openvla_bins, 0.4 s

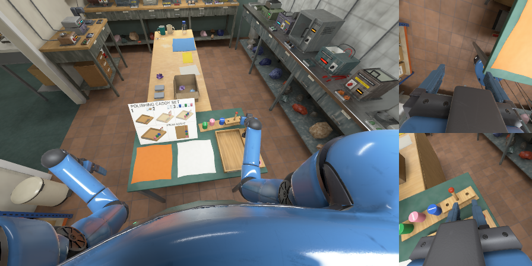R 313 -102 920, 10 -28 95, 99 11 -7, 30. L -561 221 706, 0 54 84, 98 -17 11, 94. Base. Head -12 57. Camera 869, 0 -54 -84

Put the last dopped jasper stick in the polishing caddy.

103 99 157 129 136 140 82 128 128 128 128 128 128 255 128 128 128 128 128
